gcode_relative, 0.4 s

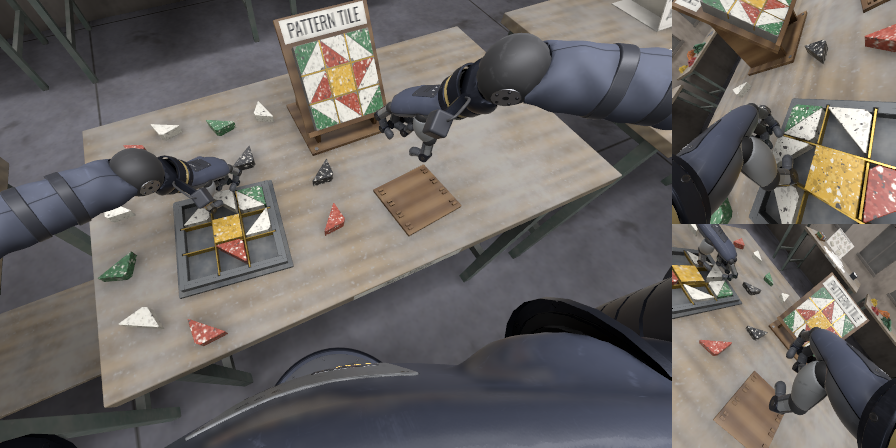R 460 -220 191, 0 0 -100, 87 50 0, 24, tips 16 20 106, 17 74 107, 6 44 74, -10 40 66, -22 39 60. L 542 125 34, -1 -1 -100, -74 67 0, 18, tips 17 -23 107, 17 -68 108, 6 -45 63, -10 -42 56, -22 -41 52. Base. Camera 114 -16 611, 47 -12 -88, -24 -97 0

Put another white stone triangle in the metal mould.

T1 G91 G1 X0.0 Y0.0 Z0.0 A0.0 B0.0 C0.0 S23.6
T2 G91 G1 X1.9 Y-1.6 Z-4.7 A0.0 B0.0 C0.0 S17.2
T2 M100 (thumb) -0.3 12.0 4.3
T2 M100 (index) -2.2 -13.9 6.0
T2 M100 (ring) 0.3 0.5 0.7
T2 M100 (little) -1.1 -0.7 -0.5
